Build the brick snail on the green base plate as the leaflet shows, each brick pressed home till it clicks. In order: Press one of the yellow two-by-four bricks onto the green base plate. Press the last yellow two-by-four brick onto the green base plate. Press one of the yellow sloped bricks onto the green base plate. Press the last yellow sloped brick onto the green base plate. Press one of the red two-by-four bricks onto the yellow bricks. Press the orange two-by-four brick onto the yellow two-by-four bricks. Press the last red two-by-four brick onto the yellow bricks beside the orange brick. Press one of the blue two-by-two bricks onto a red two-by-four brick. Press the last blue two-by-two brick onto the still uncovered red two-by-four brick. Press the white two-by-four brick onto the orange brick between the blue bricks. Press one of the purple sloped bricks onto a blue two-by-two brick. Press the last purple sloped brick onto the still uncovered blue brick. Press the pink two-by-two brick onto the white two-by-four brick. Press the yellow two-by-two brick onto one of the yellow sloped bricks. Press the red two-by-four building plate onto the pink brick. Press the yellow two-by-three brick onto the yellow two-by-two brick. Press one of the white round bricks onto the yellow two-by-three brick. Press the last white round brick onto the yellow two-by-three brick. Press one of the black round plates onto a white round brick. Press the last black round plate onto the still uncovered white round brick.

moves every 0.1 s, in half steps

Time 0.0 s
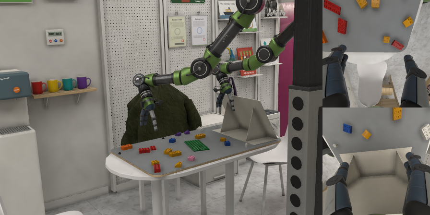C511 R599615812500600500453500588126t500425646i512574647m488574647e653533774 L481616715500600500547500412126t500575645i512426647m488426647e552541699

R503498498 L503498498t500499500i500501500m500501500
R500500500508504509500 L504494500502502503500t500491500i500509500m500509500
R498500504521508523500 L504490500506504510500t500488500i500512500m500512500
R500494500528518530500 L505474501510508520500t500489500i500511500m500511500
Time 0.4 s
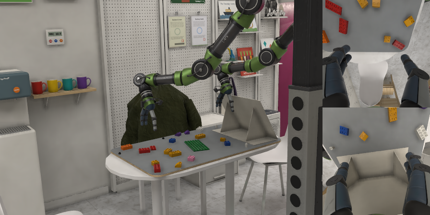C511 R598616813494600506456492589126t500425646i512574647m488574647e656537771 L481615715497600502546503411113t500566646i512436647m488436647e554542699

R507476489525530529500 L508450505516510530500t500489500i500511500m500511500
R512458477513542525500 L511420510521512539500t500489500i500511500m500511500
R510440470502556520500 L513394513525512546500t500489500i500511500m500511500
R504428467490566515500 L512376516528512546500t500489500i500511500m500511500
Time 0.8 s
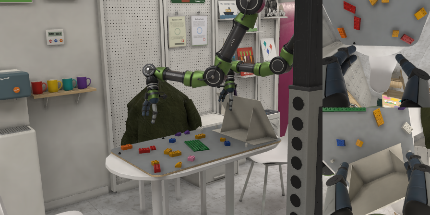C511 R598609810483597517481480596126t500425646i512574647m488574647e668548761 L482602717476596514537522410088t500553646i512448647m488448647e567551694

R497418464482572509500 L511368519529510543500t500489500i500511500m500511500
R498410462474572504500 L510364520531508540500t500489500i500511500m500511500
R503404458471572499500 L510364520532506537500t500489500i500511500m500511500
R518406461472572496500 L510364520531506535500t500489500i500512500m500512500
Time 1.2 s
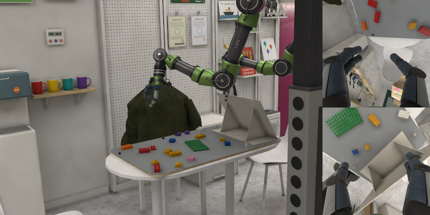C511 R598594804487599510522493597126t500425646i512574647m488574647e672551758 L482580721457585531526545414062t500540646i512461647m488461647e577556689

R541412468477570493500 L511364519532506534500t500496500i500503500m500503500
R569426479479570489500 L511364519532506534500t500493499i500506499m500506499
R595446494482570485500 L511364519533506531500t500497500i500503500m500503500
R611464505486574485500 L510364520532506530500t500495500i500505500m500505500
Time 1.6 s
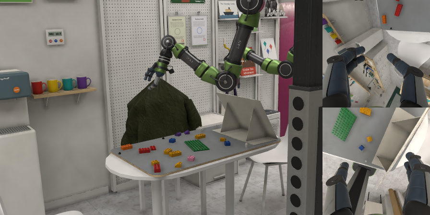C511 R609583801496600502558500581126t500425646i512574647m488574647e678554755 L483558724444568547513563423049t500533646i512467647m488467647e580557688

R618480510491580489500 L510366520532508530500t500494499i500504500m500504500
R621492511494584494500 L508366521533508531500t500484496i500512498m500512498
R622498505498586497500 L509366518535508535500t500497499i500503499m500503499
R622500501499588498500 L509372518535508535500t500503501i500499500m500499500
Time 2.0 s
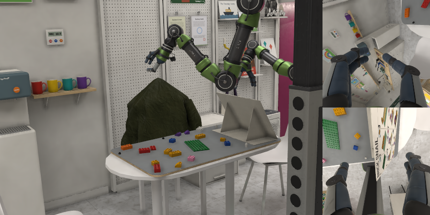C511 R629581802500600500589500545126t500425646i512574647m488574647e690558748 L484536728436547560497577436033t500524644i512474646m488474646e579556687

R623504495500588500500 L509386515533508531500t500508502
R621508492500588500500 L507412512524506525500
R618518487502588499500 L504446507517504516500
R610534485502588499500
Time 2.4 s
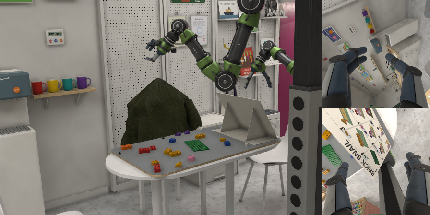C511 R648583801500600499600500496126t500425646i512574647m488574647e702561733 L485522730433530567485584447043t500530645i512471646m488471646e578556686

R596556484502588499500
R579578487502588499500
R559596490502588499500
R540604492502584499500
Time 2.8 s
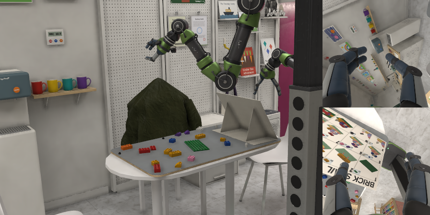C511 R660596799499600499586500448126t500425646i512574647m488574647e710560716 L485522730432529568484584448043t500530645i512471646m488471646e578556686

R523598495502574499500
R512578497502556499500
R506548499502534499500
R502522499
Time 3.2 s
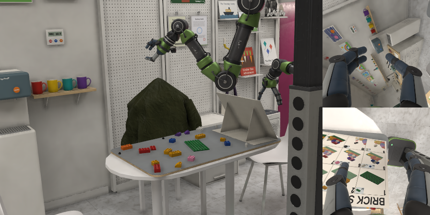C511 R662608799500600499566500425126t500425646i512574647m488574647e714558710 L484522731432529568484584448043t500530645i512471646m488471646e578556686

hold
hold
hold
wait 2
R503500498 L504496500
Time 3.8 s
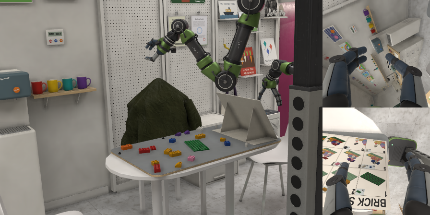C511 R662608799500600500565500424126t500425646i512574647m488574647e714558710 L485522730432529568484584448043t500530645i512471646m488471646e578556686

L506496499
hold
R503498498
hold
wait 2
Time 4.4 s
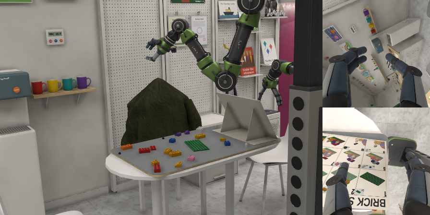C511 R662608799500600500565500424126t500425646i512574647m488574647e714558709 L485521730432529568484584448043t500530645i512471646m488471646e578556686

R507482500502482499500t500507500i500493500m500493500
R513464499502464499500t500512500i500488500m500488500
R519440500503442501500t500511500i500489500m500489500
R524424502503428501500t500511499i500490499m500490499
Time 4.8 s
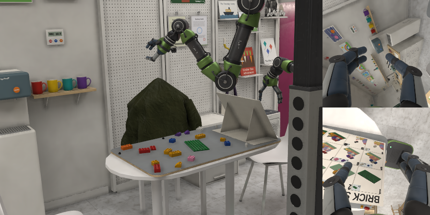C511 R664604799501600501577500436110t500435646i512563647m488563647e713558709 L485521730432529568484584448043t500530645i512471646m488471646e578556686

R527412502504420500500t500511500i500489500m500489500
R530408503505416501500t500511500i500489500m500489500
R529408501505414501500t500512500i500488500m500488500
R531410500504416502500t500511500i500489500m500489500
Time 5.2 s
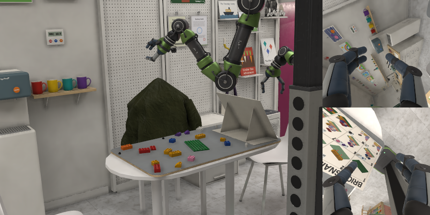C511 R668589799499600504597502476085t500448646i512551647m488551647e708559714 L485522730432529568484584448043t500530645i512471646m488471646e578556686

R529420501503424501500t500511500i500489500m500489500
R524434502501436502500t500512500i500488500m500488500
R517456501500456500500t500512500i500488500m500488500
Rt500512500i500488500m500488500
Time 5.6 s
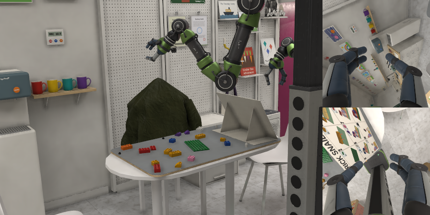C511 R672578800496600505599503514058t500462646i512537647m488537647e705561723 L485521731432529568484584448043t500530645i512471646m488471646e578556686

Rt500501500i500499500m500499500
Rt500508498i500494499m500494499
Rt500504500i500496500m500496500
Rt500505500i500495500m500495500
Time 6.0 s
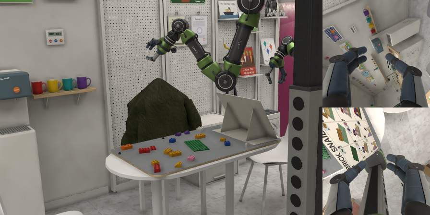C511 R672577800497600504598502518043t500470645i512530646m488530646e704561725 L485521730432529568484584448043t500530645i512471646m488471646e578556686

Rt500502500i500498500m500498500
Rt500512497i500490498m500490498
Rt500504499i500497499m500497499 B501502503
Rt500509498i500493499m500493499 B503507510
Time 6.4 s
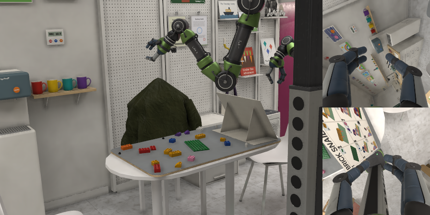C511 R672577800497600504598502519028t500478644i512523646m488523646e704561725 L485521730432529567484584448043t500530645i512471646m488471646e578556686

Rt500494502i500503501m500503501 B506515521
B510523532
B513530543
B515536553
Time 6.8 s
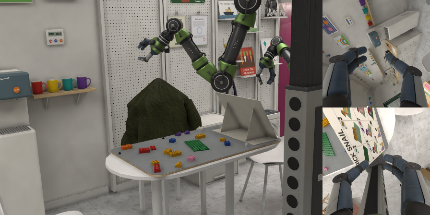C511 R652577799496600504596503528035t500473646i512526646m488526646e690561727 L473521713426529561489584447043t500530645i512471646m488471646e569556677

B516542561
B518547567
B519551572
B520553576
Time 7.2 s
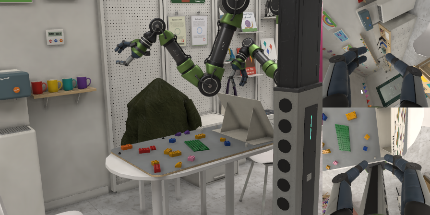C511 R608577791496600503589503546037t500472646i512526646m488526646e660561728 L449521670416529545500584446043t500530645i512471646m488471646e551556655

B520555578
B520555578
B520554576
B520551573
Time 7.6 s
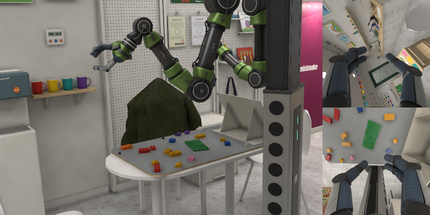C511 R559577770495600502575502566037t500472646i512526646m488526646e626561722 L433522615408529524513584447043t500530645i512471646m488471646e537556625

B518548568
B516543562
B515537554
B513531545
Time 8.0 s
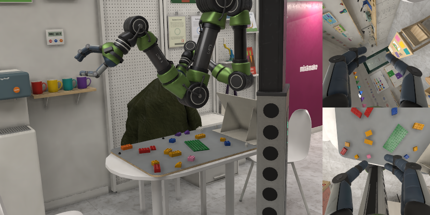C511 R525577745495600501561502579037t500472646i512526646m488526646e600561711 L431522569405529506523584451043t500530645i512471646m488471646e531556598

B510524535
B507516524
B504508513
hold
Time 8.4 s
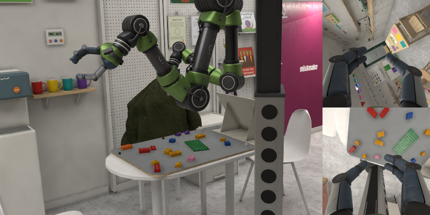C511 R512577733495600501555502583037t500472646i512526646m488526646e589561705 L432522550404529499527584453043t500530645i512471646m488471646e530556587

hold
hold
hold
hold
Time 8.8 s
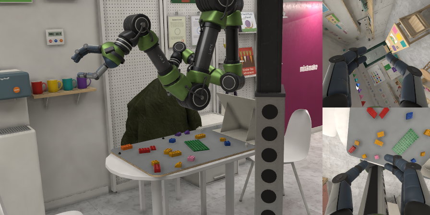C511 R513577734495600500555503583037t500472646i512526646m488526646e589561705 L433521551404529498526584453043t500530645i512471646m488471646e530556587

R501512497500494500500
R503528501500488500500
R505556504500478500500
R504582507501468502500
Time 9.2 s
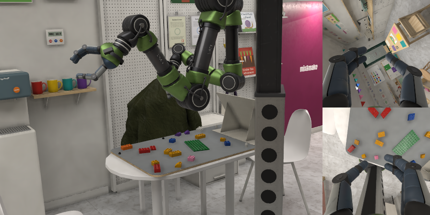C511 R513581733495600500550502586037t500472646i512526646m488526646e590561704 L433522550404529498527584453043t500530645i512471646m488471646e530556587

R504606507501458502500
R503622505503452501500 L504498502
R503630505503448501500
R500632504504446500500
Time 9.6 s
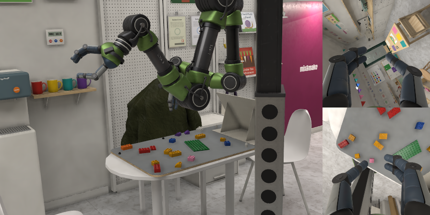C511 R513600735495600500527501596037t500472646i512526646m488526646e591561704 L433521551404529498527584453043t500530645i512471646m488471646e530556587

R503632505503444498500
R505632504502442496500
R506634506501440495500
R505634504500440493500
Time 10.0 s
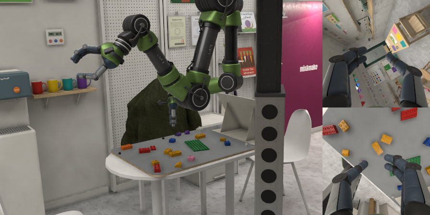C511 R513622735497600500495500600037t500472646i512526646m488526646e587561707 L433521551404529498527584453043t500530645i512471646m488471646e530556587

R505632504500440496500
R503628505500442496500
R503616505501448497500
R504598502502456499500
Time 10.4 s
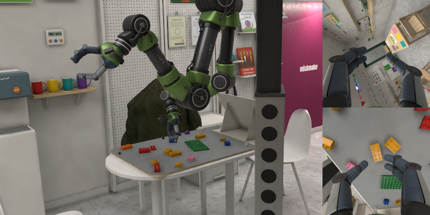C511 R513644736500600499463501593037t500472646i512526646m488526646e578560712 L433521551404529498527584453043t500530645i512471646m488471646e530556587

R503564501503472501500
hold
hold
R503502501500498500500
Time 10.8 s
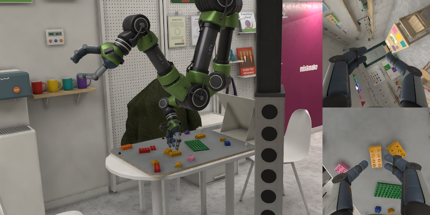C511 R513652736500600500452500588037t500472646i512526646m488526646e574560714 L433521551404529498527584453043t500530645i512471646m488471646e530556587

hold
hold
hold
R505508501
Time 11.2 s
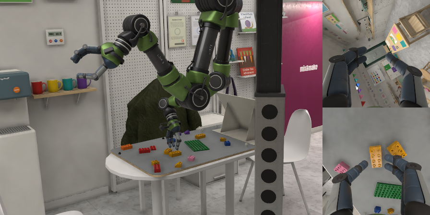C511 R513652736500600500451500587037t500472646i512526646m488526646e574560714 L433521551404529498527584453043t500530645i512471646m488471646e530556587

R507516500
R507522500
R503522501
R501524502
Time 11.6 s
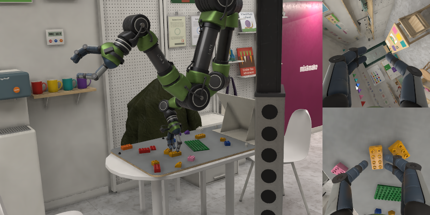C511 R514655736500600500451500587037t500472646i512526646m488526646e573560714 L433521551404529498527584453043t500530645i512471646m488471646e530556587

R501524502
R503524501
R503522501
hold
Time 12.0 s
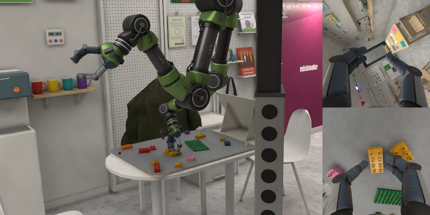C511 R514659737500600500451500587037t500472646i512526646m488526646e571559716 L433521551404529498527584453043t500530645i512471646m488471646e530556587

hold
hold
R502500499
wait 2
Rt500505500i500495500m500495500
hold
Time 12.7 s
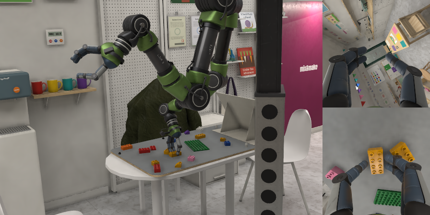C511 R514660736500600500451500587035t500473646i512526647m488526647e570559716 L433521551404529498527584453043t500530645i512471646m488471646e530556587

Rt500506500
Rt500503500i500495500m500495500
Rt500505498i500497499m500497499
Rt500512495i500491497m500491497
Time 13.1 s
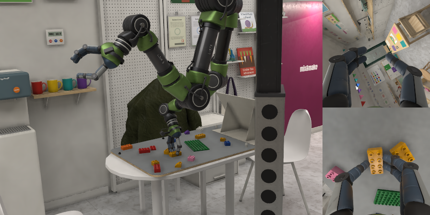C511 R514660736500600500451500587028t500477646i512522647m488522647e570559716 L433521551404529498527584453043t500530645i512471646m488471646e530556587

Rt500520492i500486495m500486495
Rt500520492i500484495m500484495
R505488504500502500500
R512468512500506500500i500484494m500484494
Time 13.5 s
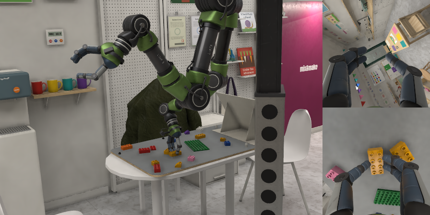C511 R514659737500600500452500588026t500479644i512522646m488522646e571559716 L433521551404529498527584453043t500530645i512471646m488471646e530556587

R524452520500520500500
R535452530500544500500
R544460539500564500500
R552470543502578499500
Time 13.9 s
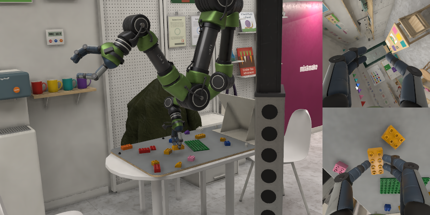C511 R520652742500600500475500597026t500479644i512521646m488521646e578560713 L433521551404529498527584453043t500530645i512471646m488471646e530556587

R554478547503582501500
R555484548503584501500
R556488550503584501500
R556490550502584499500
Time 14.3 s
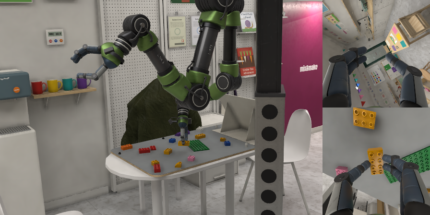C511 R528649750500600501522499597026t500479644i512521646m488521646e585561708 L433521551404529498527584453043t500530645i512471646m488471646e530556587

R558494549502582499500
R558496549502582499500
R558498549502582499500
R557498552503584498500
